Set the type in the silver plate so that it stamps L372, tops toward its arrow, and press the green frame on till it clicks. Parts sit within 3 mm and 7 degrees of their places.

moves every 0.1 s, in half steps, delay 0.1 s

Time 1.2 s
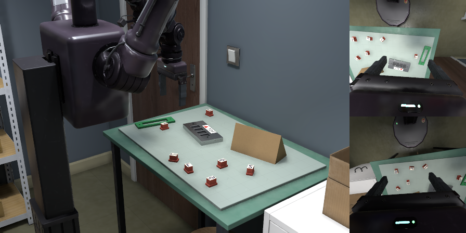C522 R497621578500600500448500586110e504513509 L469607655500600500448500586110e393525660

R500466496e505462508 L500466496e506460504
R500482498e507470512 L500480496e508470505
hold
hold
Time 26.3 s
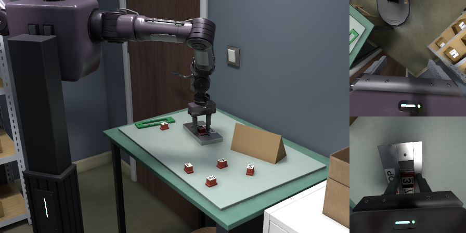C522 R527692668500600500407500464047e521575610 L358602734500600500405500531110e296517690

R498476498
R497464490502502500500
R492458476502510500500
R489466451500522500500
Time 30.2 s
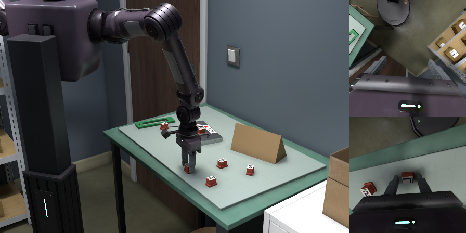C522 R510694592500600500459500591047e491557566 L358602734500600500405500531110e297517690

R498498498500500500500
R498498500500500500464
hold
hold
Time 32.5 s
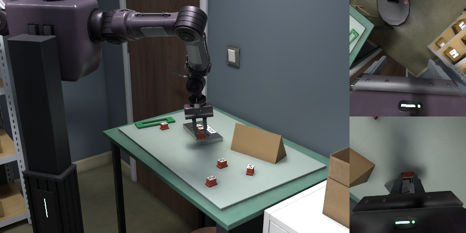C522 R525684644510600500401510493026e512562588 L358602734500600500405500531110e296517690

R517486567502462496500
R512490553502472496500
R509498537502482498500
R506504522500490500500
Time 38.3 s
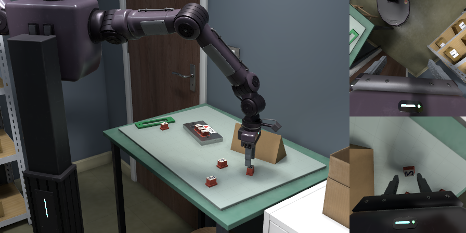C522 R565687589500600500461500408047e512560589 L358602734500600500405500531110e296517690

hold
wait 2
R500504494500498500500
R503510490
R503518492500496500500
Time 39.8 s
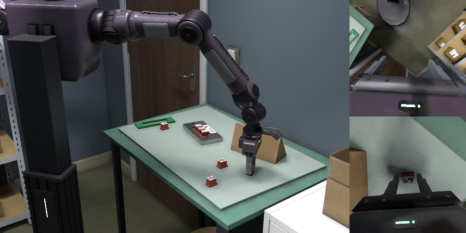C522 R566694587500600500463500407047e515566592 L358602734500600500405500531110e296517690

R498498498500500500460
R496498498500500500460
R496498500500500500460
R498498498500500500472
R498498498
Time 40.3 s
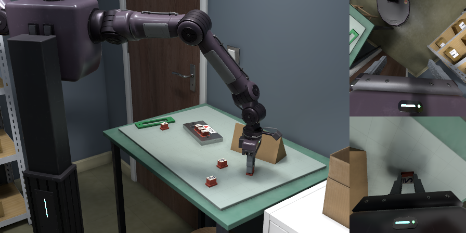C522 R566694587500600500463500407027e515566592 L358602734500600500405500531110e296517690

hold
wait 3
R496482504500496498500
R491468513500492500500
R478462534500482500500
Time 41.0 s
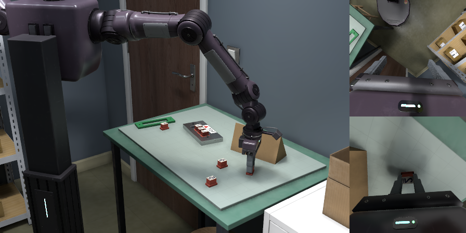C522 R566693588500600500464500407026e514565591 L358602734500600500405500531110e296517690

R468460558500468500500
R461460577498454500500
R456464587496444500500
R454472589496438500500
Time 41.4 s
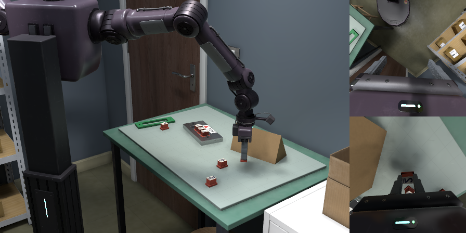C522 R560685599500600499487499401026e511557588 L358602734500600500405500531110e296517690

R454478587496434500500e500492504
R454484587498432500500e505500508
R456486587498430500500e509506513
R456492583496428498500e513512517
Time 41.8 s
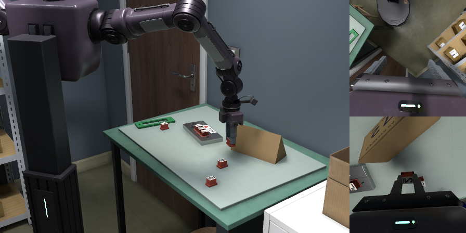C522 R551680620502600496536496407026e511554589 L358602734500600500405500531110e296517690

R456496585498426498500
R458496587498428498500
R458498585498428496500
R456500587500428496500
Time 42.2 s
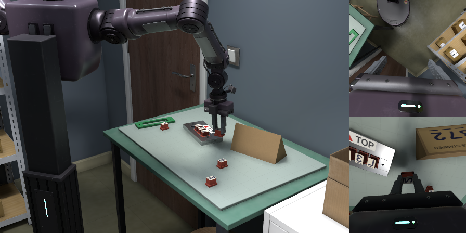C522 R541679639505600496580493440026e514557593 L358602734500600500405500531110e296517690

R454500589500430496500
R454500589500434496500
R454500591500436496500
R456500587500444498500
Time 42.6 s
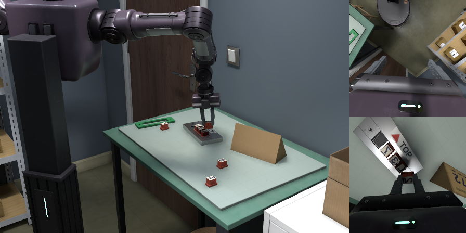C522 R532679659510600499599490490026e518565600 L358602734500600500405500531110e296517690

R459502579500452498500
R467506567502464498500
R474506552502474498500
R480508535502484498500
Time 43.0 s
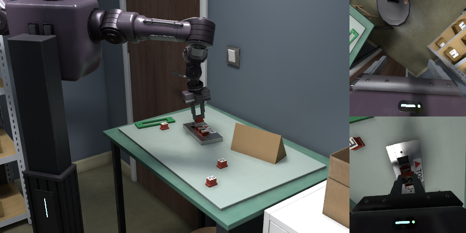C522 R524680677511599503596488527026e521575609 L358602734500600500405500531110e296517690

R485510521500490500500
R491508509500494500500
R496504502
R498502500
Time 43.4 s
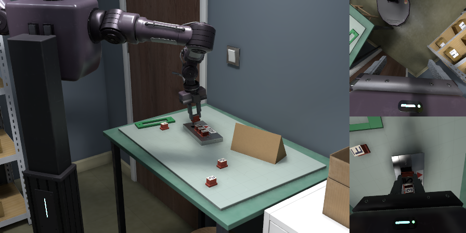C522 R521682682511599504593488536026e522579614 L358602734500600500405500531110e296517690

hold
hold
R498508498
R498518498
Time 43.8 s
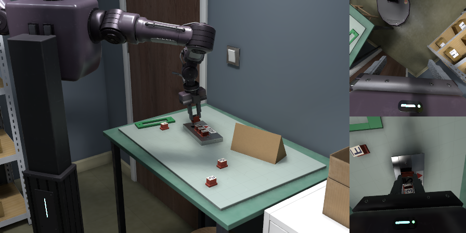C522 R521683683511599504593488536026e522580614 L358602734500600500405500531110e296517690

R498524498500498500500
R500522498
R498516498
R498508498
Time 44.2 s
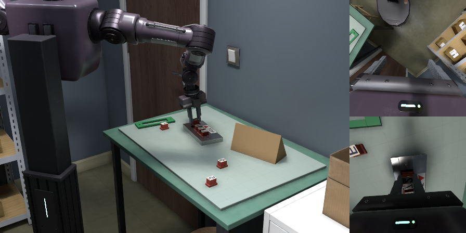C522 R521688683511599504592488537026e521582615 L358602734500600500405500531110e296517690

R498504500
R498502498
R494500496
R494500496
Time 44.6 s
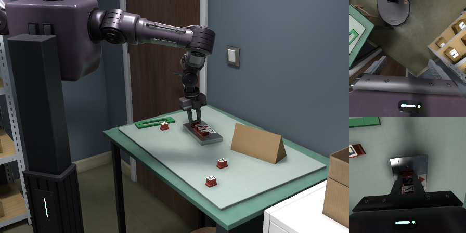C522 R521689683511599504592488537026e521582616 L358602734500600500405500531110e296517690

R496502496498500502500
R496504496496500506500
R496506498497500510500
R498506498495500512500
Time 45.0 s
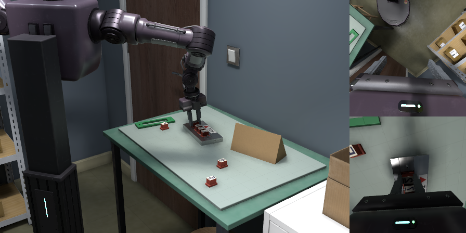C522 R521690683510599504593490536026e521583616 L358602734500600500405500531110e296517690

R498504498495500512500
R498502498497500510500
hold
R498500498
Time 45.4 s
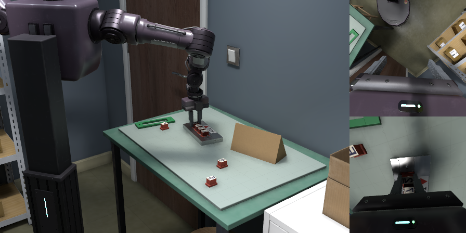C522 R521691683500600500593499537026e521584618 L358602734500600500405500531110e296517690

hold
hold
R498500498500500500521
hold
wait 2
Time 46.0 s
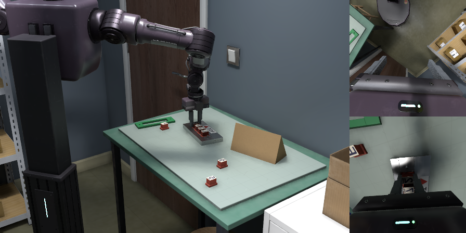C522 R521691683500600500593500537026e521585618 L358602734500600500405500531110e296517690

hold
hold
R498490500
R498474498
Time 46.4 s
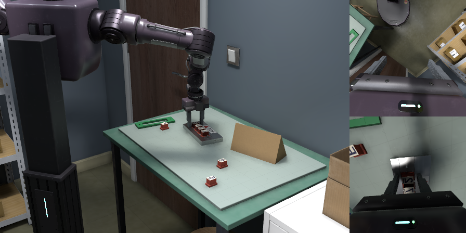C522 R521692683500600500593500537047e521585618 L358602734500600500405500531110e296517690

R490462503500506500500
R473458512500520500500
R450464524500540500526
R430480531498558500500
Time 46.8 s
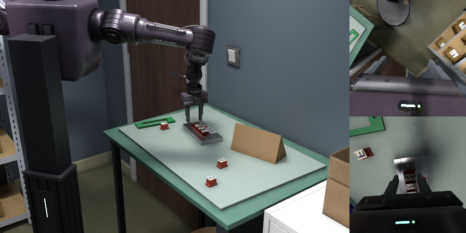C522 R518685684500600500595500530047e522583617 L358602734500600500405500531110e296517690

R418490538498572500500e499528544
R417494540500582500500
R418496538500588500500
R418500536500590500500
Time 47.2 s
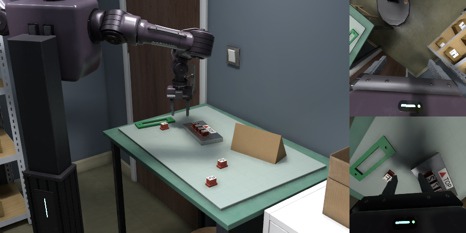C522 R502682692500600500598500478062e521588625 L357602734500600500405500531110e296517690

R418502534500584500500e489522565
R424502531500576500500e489502573
R434502531500564500500e489496569
R444506526500550500500e486498561
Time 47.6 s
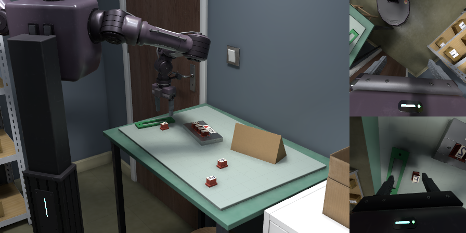C522 R485682700500600500566500425073e519593638 L357602734500600500405500531110e296517690

R457510519500536500500e487500549
R471512510500522500500e490502533
R482512503500512500500e491506521
R494510500500506500500e495502512
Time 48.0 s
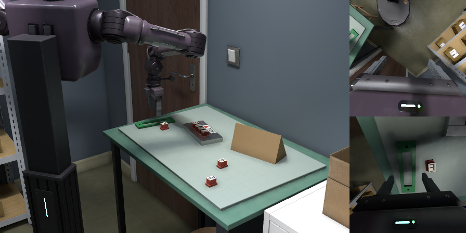C522 R475685705500600500542500409073e516592649 L357602734500600500405500531110e296517690

R498506500
hold
hold
R500498496500502500500
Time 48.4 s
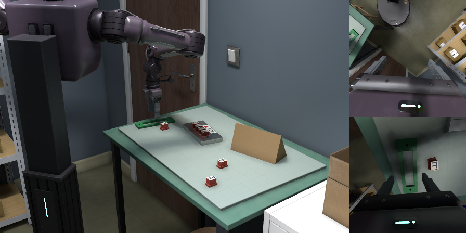C522 R474686705500600500540500408073e516593650 L357602734500600500405500531110e296517690

hold
hold
R502510498
R504522496
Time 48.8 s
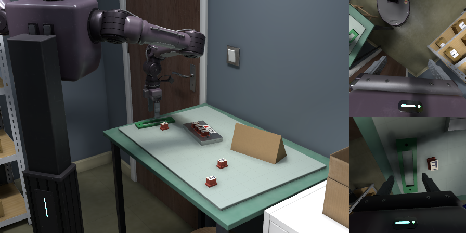C522 R474686705500600500539500408073e516593650 L357602734500600500405500531110e296517690

R504530494
R504536496502502500500
R502532496
R500524498
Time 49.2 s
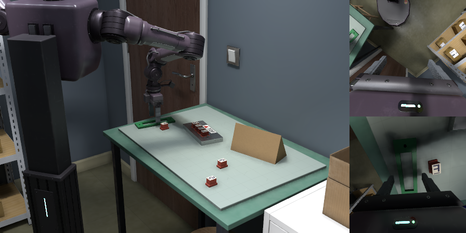C522 R475693705500600500538500408073e515595650 L357602734500600500405500531110e296517690

R498516498
R498508498
hold
hold
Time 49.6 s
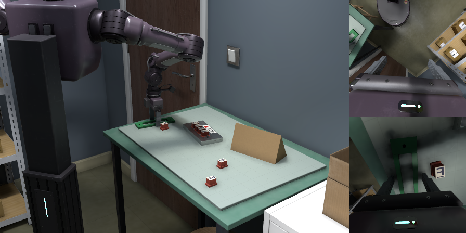C522 R475697705500600500538500408073e515597650 L357602734500600500405500531110e296517690

R500500498500500500460
R500500498500500500460
R500498498500500500460
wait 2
R498498498500500500460
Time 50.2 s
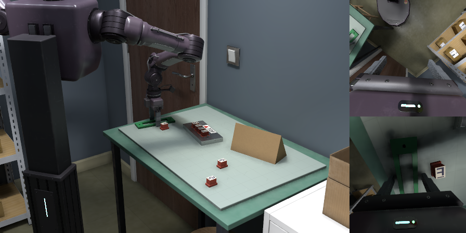C522 R475697705500600500538500408065e515597650 L357602734500600500405500531110e296517690

R498500498500500500460
R500500498500500500490
R500500498500500500490
R500500498500500500490
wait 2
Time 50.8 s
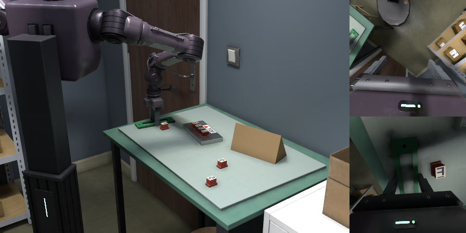C522 R475697705500600500538500408053e515597650 L357602734500600500405500531110e296517690

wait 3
R502480496500496500500
R508460493500488500500
R523446484498474500500
R540440469496458498500
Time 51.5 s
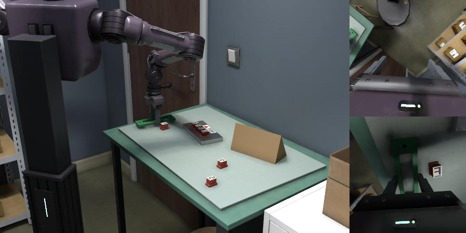C522 R476693704500600500542500409053e516595649 L357602734500600500405500531110e296517690

R563450453496442496500
R580468442496428496500
R586484440496422496500
R584494442498418494500
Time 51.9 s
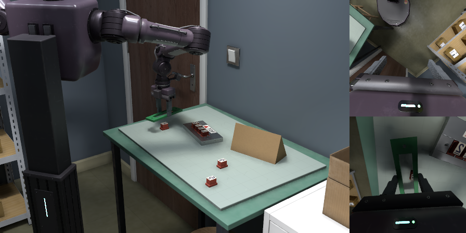C522 R489683695503600498576496435053e521586637 L357602734500600500405500531110e296517690

R582498442497418492500
R582498444497420492500
R579496448500426494500
R573496451502436496500
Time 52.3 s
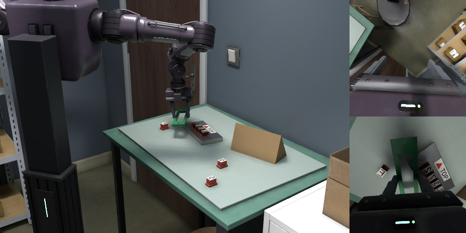C522 R508682683509600499599491490053e522579621 L358602734500600500405500531110e296517690

R561496456502452496500
R550500464500464496500
R534506476500476498500
R521508484500486498500
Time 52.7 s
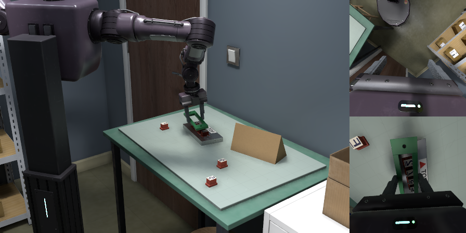C522 R522682673511599503595488528053e521574608 L358602734500600500405500531110e296517690

R510508493500492498500
R502506496500496500500
hold
hold
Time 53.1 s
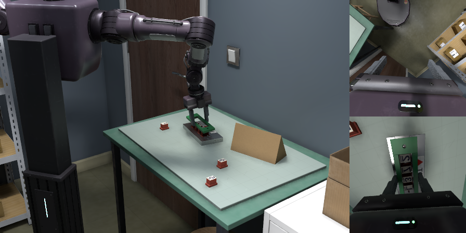C522 R525684671511599504593488536053e521573607 L358602734500600500405500531110e296517690

hold
R496504498
R496510498502498500500
R496510498
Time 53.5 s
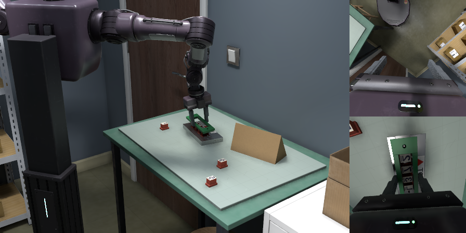C522 R525684671511599504593488535053e521573607 L358602734500600500405500531110e296517690

R496506498
R496504498
R498502498
R502500500
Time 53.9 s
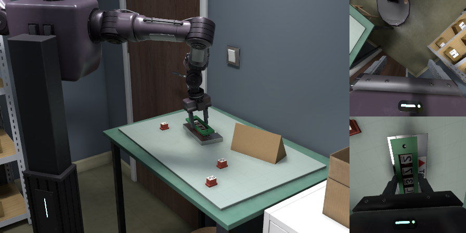C522 R525687671511599505592488536053e521573607 L358602734500600500405500531110e296517690

R504500500
R502502500498500502500
R498504500496500506500
R496504498495500510500
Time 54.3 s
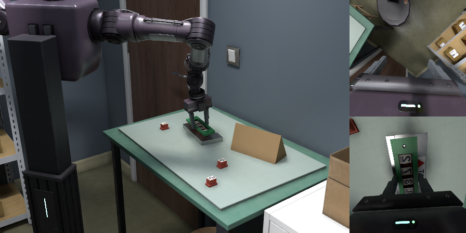C522 R526687671510599504593489536053e521574608 L358602734500600500405500531110e296517690

R496504498495500512500
R496506498497500510500
R498506498497500508500
R498508496
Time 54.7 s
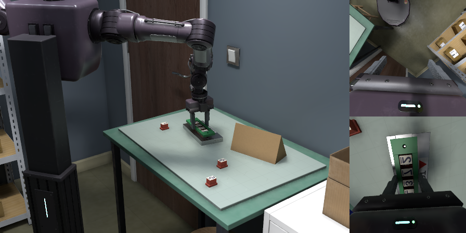C522 R525689672502600501593498537053e521575611 L358602734500600500405500531110e296517690

R498508498
R498508498
R498504498
R498502498
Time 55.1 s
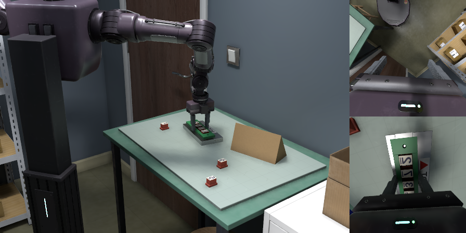C522 R526691671500600500593500537053e522576612 L358602734500600500405500531110e296517690

hold
hold
R498504498
R498508498
R498514498
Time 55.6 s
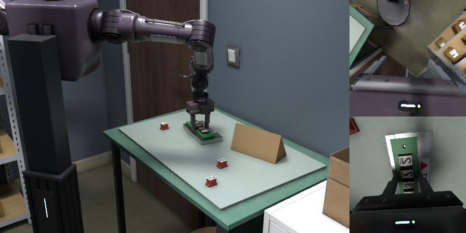C522 R526691671500600500593500537053e522577612 L357602734500600500405500531110e296517690

R498518498
R498522498
R498526498
R498528496
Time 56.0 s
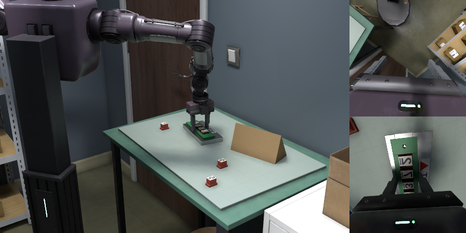C522 R526692672500600500593500537053e522577613 L357602734500600500405500531110e296517690

R498530496
R498532496
hold
hold
